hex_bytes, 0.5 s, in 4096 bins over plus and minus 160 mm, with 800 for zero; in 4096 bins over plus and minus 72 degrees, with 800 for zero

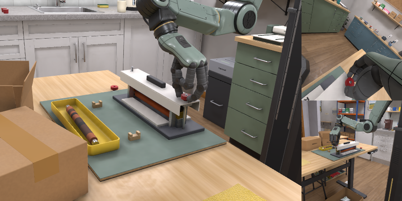R 114 294 832, 0 100 0, 76 0 -65, 24, tips 20 34 148, 31 77 149, 8 76 149, -13 48 79. Base. Camera 421, 2 36 93, 100 -5 0

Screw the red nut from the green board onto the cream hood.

7FB80A8098067FF9AEF2481387D7CE7FB7B97E87F57C17EA8008017BC800800800
